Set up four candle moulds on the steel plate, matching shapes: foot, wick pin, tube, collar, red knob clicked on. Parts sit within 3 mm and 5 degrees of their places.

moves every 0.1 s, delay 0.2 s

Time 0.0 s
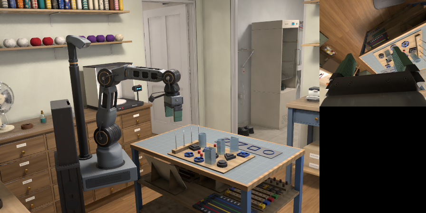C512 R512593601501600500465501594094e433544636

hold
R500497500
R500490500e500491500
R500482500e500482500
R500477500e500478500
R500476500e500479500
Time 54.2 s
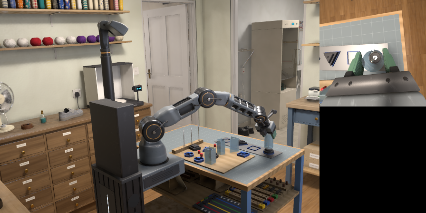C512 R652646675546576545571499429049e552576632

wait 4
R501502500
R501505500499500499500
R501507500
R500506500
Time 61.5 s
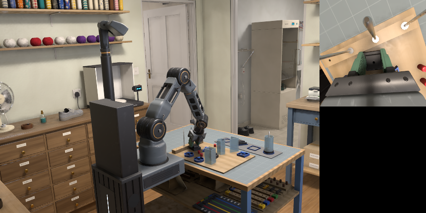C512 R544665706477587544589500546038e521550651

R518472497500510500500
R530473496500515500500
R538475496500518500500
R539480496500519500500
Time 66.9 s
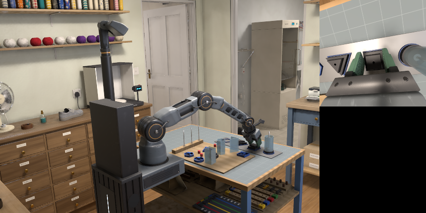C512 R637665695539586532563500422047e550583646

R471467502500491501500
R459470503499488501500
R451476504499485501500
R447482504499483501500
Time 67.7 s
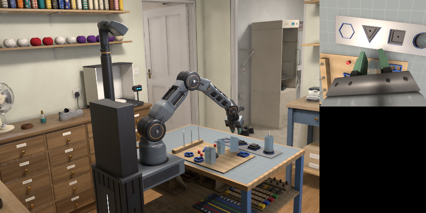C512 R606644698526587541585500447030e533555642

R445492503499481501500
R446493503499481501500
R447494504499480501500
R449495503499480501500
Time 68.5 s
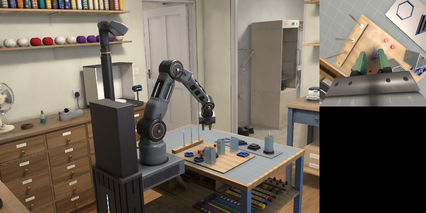C512 R561638701501589546600499500030e511539637

R455499502499481500500
R458501502499482500500
R461504501499483500500
R470508501499486501500
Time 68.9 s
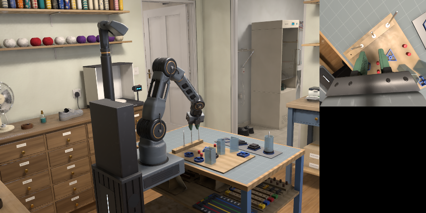C512 R542637702489590543596499528030e503535635

R480510501499490501500
R490509500
R497505500
R500502500
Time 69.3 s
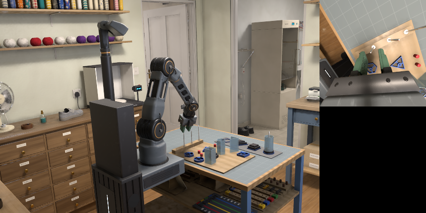C512 R530640702481590539589500545030e501535636

hold
hold
hold
R500508500
R501515501
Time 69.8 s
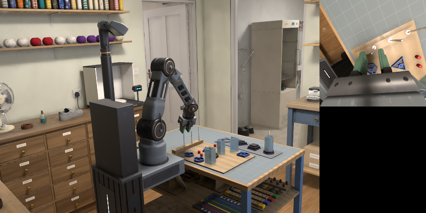C512 R530641702481590539590500545030e501535637

R501518501
R501515500
R500509500
R500504500
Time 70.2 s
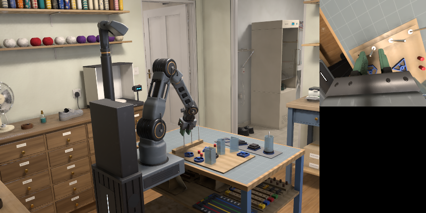C512 R530647703481590539589500545030e505538641

hold
hold
hold
R500500500501499500470
hold
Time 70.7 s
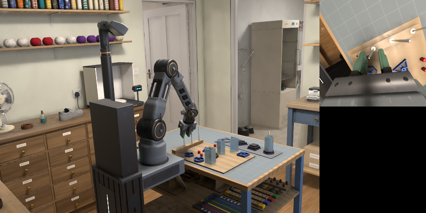C512 R530649703481590539590500545030e505538641

R500500500500500500500
hold
hold
hold
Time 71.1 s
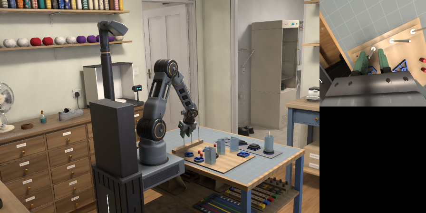C512 R530649703481590539589499545024e505538641

hold
hold
hold
hold
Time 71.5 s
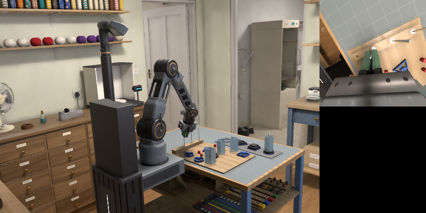C512 R530649703481590539589500545004e505538641

R500489500
R501477500
R507469499500502499500
R516467498500505500500
R529470496500510500500
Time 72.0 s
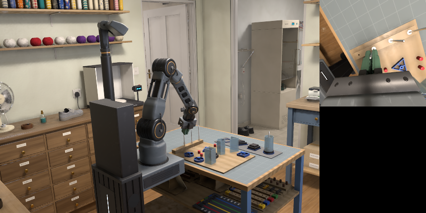C512 R530642703481590539589499545004e503536639

R541474495500513500500
R549480494500515500500
R552486494500515500500
R552490493500515500500
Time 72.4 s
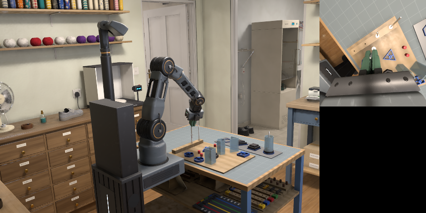C512 R545630701487590542595499530004e501534632

R553492493500514500500
R553494493500514499500
R554496493500514499500
R554497493500513500500
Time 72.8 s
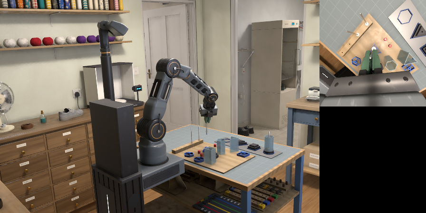C512 R567625697496590544600500509004e508536633

R554497493500512500500
R554499493500512499500
R554500492500511499500
R554503492500511499500
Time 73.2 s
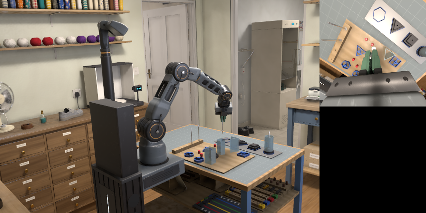C512 R591624694504590544600500490004e519542635

R553506493500510500500
R552510493500510500500
R551515493500509499500
R545522495500508499500
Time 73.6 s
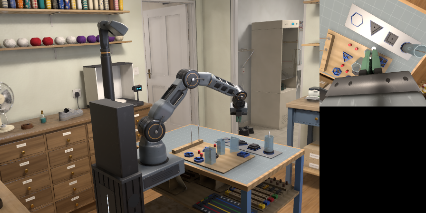C512 R613626690511590542597500475004e532551637

R536528496501506499500
R522529498501504499500
R510524499
R502515501
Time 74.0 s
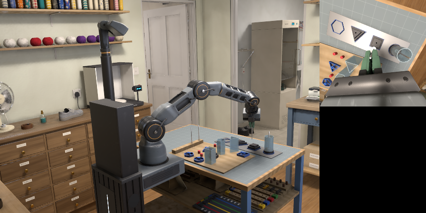C512 R631636687516590541593500465004e545567638

R500507501
hold
R500501500
hold
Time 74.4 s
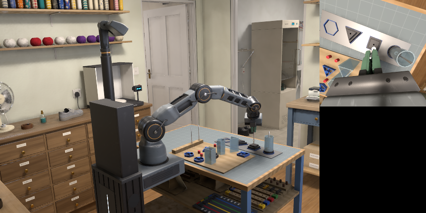C512 R632641687517589541593499464004e548571638

R500500500
hold
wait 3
R502501504
R503502508499500501500
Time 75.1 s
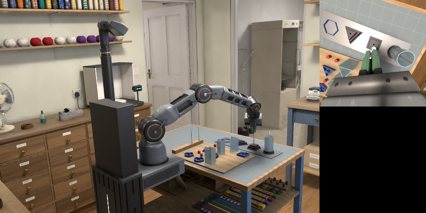C512 R632641687517589541593499464004e548571638

R503503509
R503503506
R502503503
R500504501
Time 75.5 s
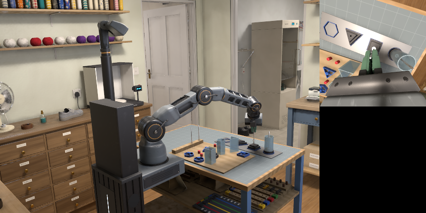C512 R633642690516590540593500464004e549574640

R500507500
R500508500
R500510500
R500509500
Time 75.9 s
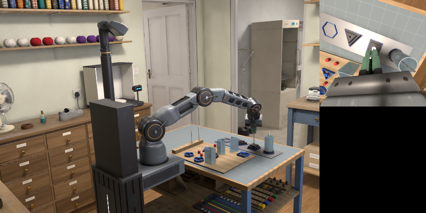C512 R634645691516590541593500464004e549576640

R500507500
R500505500
hold
R500501500
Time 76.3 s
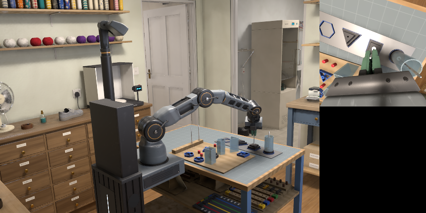C512 R634648691516590541593500464004e550578641

hold
hold
R500500500500500500513
hold
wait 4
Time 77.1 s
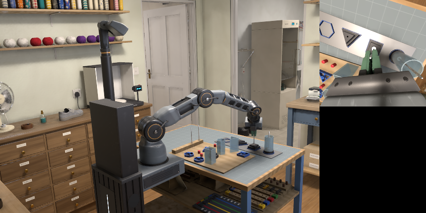C512 R634648691516590541593500464012e550578641

hold
hold
hold
R500489499
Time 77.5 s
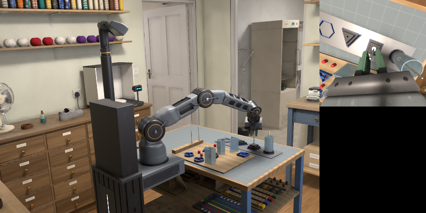C512 R634648691516590541593500464017e550578641

R498477498500499500500
R490469494501496500500
R482468490501492500537
R473473485502487500500
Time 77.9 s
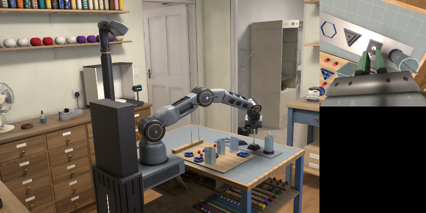C512 R633644691516590541593500464017e549576640

R466481481502484500500
R462490479502482500500
R460495479503482500500
R461499479503482500500
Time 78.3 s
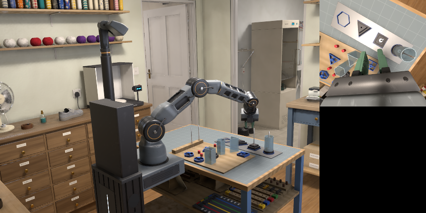C512 R623633685509589545598500481030e542561635

R460501478502481500500
R460504477502481501500
R460506477502481501500
R460507478502482501500
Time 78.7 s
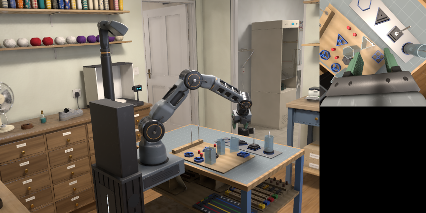C512 R604632674495587549599499511054e532549628

R460507478502482501500
R460508477502481502500
R460509476502481502500
R459510476502482502500
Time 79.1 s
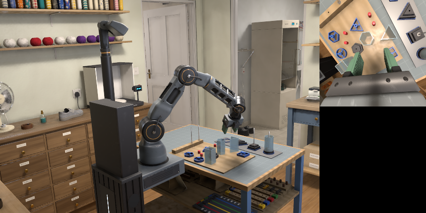C512 R589634666483586549594499534054e528545625

R458512476502482501500
R460514476502482502500
R463516478502483502500
R473518483501487501500
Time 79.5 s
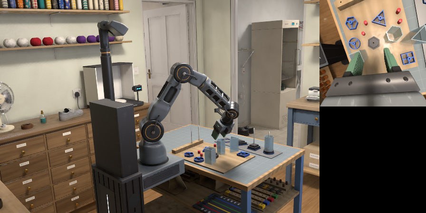C512 R572638656469584545582499557054e523541622

R483518490500492501500
R492513495
R498507498
R500502500500500500500
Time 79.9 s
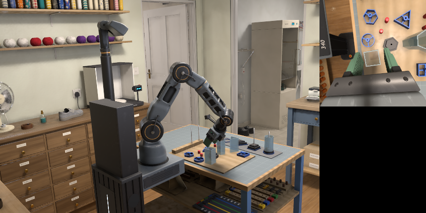C512 R560645649460582540570499572054e523541620

hold
hold
hold
R501507500
R502515500
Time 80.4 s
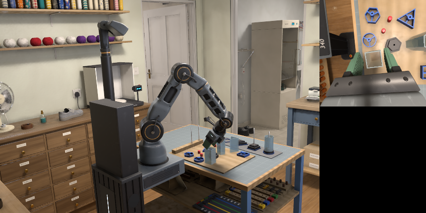C512 R559647648459582540569500572054e524542620

R502518500
R501515500
R499509500
R499504500
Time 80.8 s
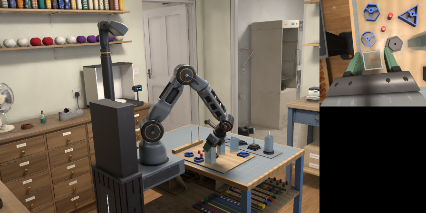C512 R560652648459582540569500572054e527544621

hold
hold
hold
R500500500500500500485
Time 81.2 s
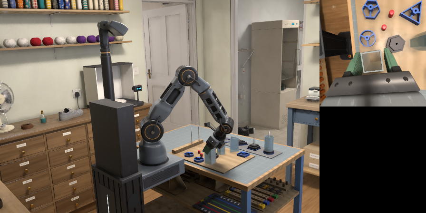C512 R559655648459582540569500572054e529545621

hold
hold
hold
hold
hold
hold
R500500500500500500493
R500500500500500500504
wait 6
R502489501500501500500
R506478503500503500500
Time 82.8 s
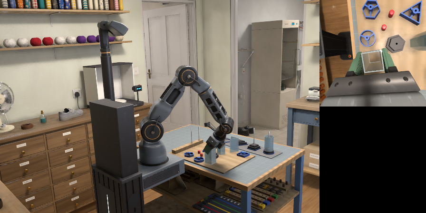C512 R559655648459582540569500572045e529545621

R516471510500510500500
R527468518500517500500
R537469524500523500500
R541473527500526500500
